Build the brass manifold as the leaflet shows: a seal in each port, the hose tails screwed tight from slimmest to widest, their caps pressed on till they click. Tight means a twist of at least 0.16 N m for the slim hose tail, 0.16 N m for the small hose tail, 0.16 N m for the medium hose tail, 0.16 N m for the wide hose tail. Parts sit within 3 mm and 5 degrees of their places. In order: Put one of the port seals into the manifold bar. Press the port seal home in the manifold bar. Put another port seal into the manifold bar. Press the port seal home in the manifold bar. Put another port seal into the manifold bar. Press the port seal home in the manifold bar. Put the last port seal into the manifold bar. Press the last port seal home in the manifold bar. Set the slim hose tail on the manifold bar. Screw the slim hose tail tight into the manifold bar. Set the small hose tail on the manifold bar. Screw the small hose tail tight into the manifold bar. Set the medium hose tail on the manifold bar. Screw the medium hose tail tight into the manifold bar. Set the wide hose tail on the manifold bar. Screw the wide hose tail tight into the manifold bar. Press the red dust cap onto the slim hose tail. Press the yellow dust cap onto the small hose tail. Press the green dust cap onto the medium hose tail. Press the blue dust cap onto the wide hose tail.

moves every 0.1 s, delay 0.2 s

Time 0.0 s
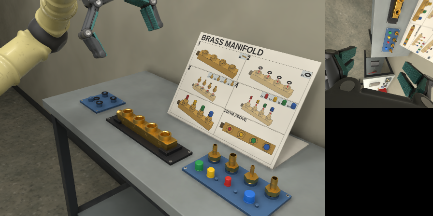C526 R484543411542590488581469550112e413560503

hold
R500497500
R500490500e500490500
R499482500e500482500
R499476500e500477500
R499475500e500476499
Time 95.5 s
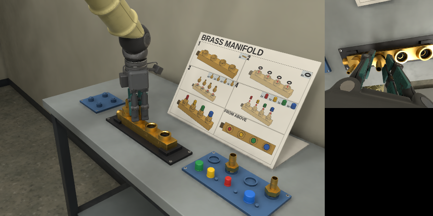C526 R480617480500600500515500401030e434479402

R499500501501554501500
R499500501500554500500e471493539
R499500501500554500500
R499500501501554501500
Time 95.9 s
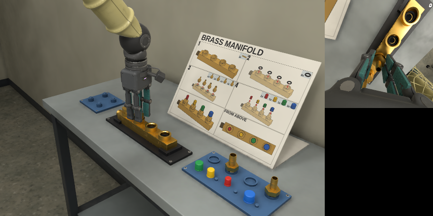C526 R480617480500600500437500423030e420473419

R499500501501554501500
R499500501500555500500e471504542
R499500501500555501500
R499500501500553501500
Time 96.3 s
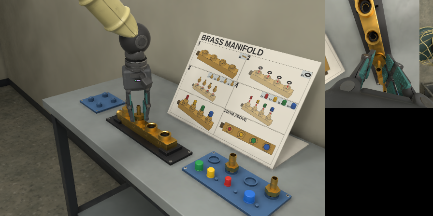C526 R480617480500600501400500495030e408473435

R499500501500543501500
R499500501500530500500
R499500500500517500500
R499500500500507500500
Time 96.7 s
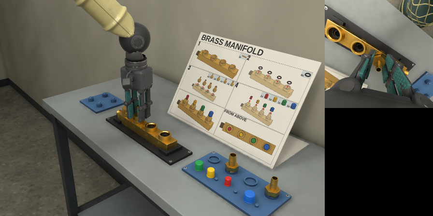C526 R480617480500600500418500557030e397476452

hold
hold
R498500500500501501514
R498500500500501501511
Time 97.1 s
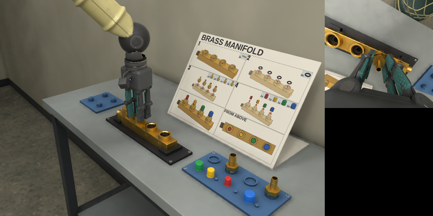C526 R480617481501600500427500568031e394477456

R499500500
hold
hold
hold
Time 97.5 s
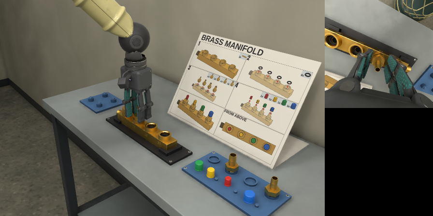C526 R480617481500600500427500569042e394477456

hold
hold
hold
R500500499
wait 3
R500488500500498500500
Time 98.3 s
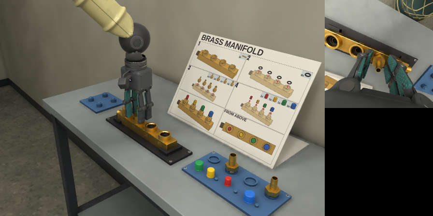C526 R480617480500600500427500569042e395477455

R502476498500495500500e492490488
R512471488500486499500e502487475
R523474478499475500500e518487463
R534486469499467500500
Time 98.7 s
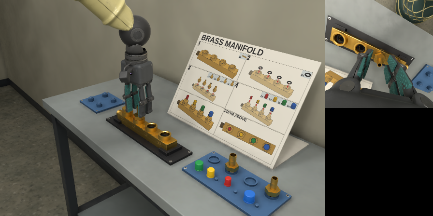C526 R481611480500600500423500564042e393475453

R540497464500463500500
R540503463500460500500
R540504464499460499500e546505447
R539504464499460499500
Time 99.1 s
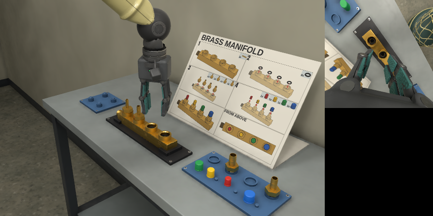C526 R496606466500600501402499518042e406471434

R539503464499460499500
R540503464499460499500
R540504464499460499500e537518446
R539504465499461499500e534521446
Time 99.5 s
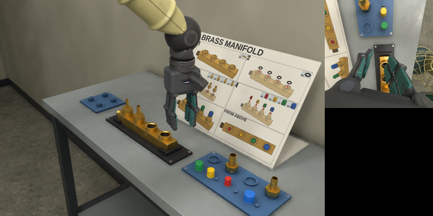C526 R513607450499600500409500458042e425475411

R539504464499460499500
R539504464499460499500
R538503465499460499500
R539503464499460499500e526532453
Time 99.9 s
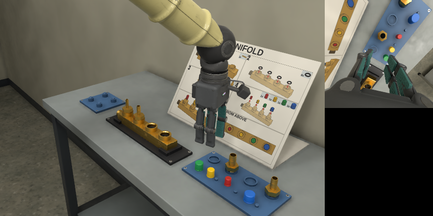C526 R530609434499600500450500413042e441484387

R539504464499460499500
R538504465499461499500
R535504468499461499500
R529503473499463499500e517532472
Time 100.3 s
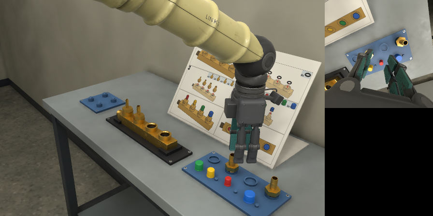C526 R548611419500600500509500400042e452498367

R523503478499468499500
R516503485500477500500
R509502492500486500500
R503500498499493499500
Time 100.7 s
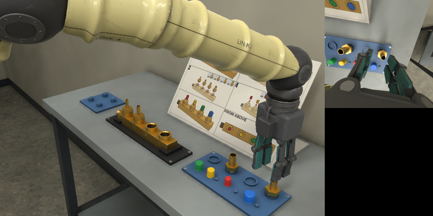C526 R559612408500600500553500415042e460511355

hold
hold
hold
hold
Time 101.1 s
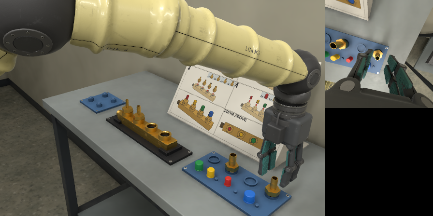C526 R562613406500600500564500424042e461514354

hold
R500501500
hold
R500501499
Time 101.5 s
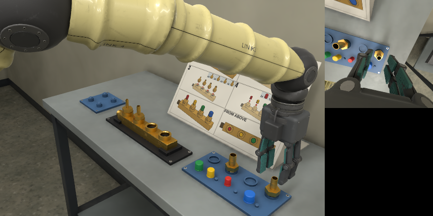C526 R562612406500600500564500423042e461514354

hold
hold
hold
hold
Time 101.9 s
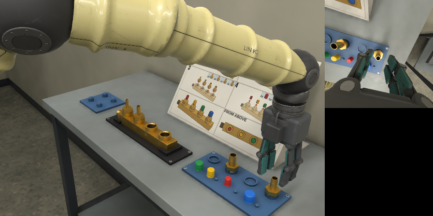C526 R562613406500600500564500423042e461514354

hold
R500500500
hold
hold
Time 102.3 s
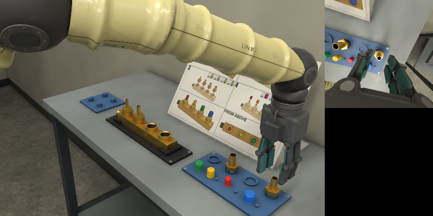C526 R562613406500600500564500423042e461514354

hold
hold
hold
R499499500
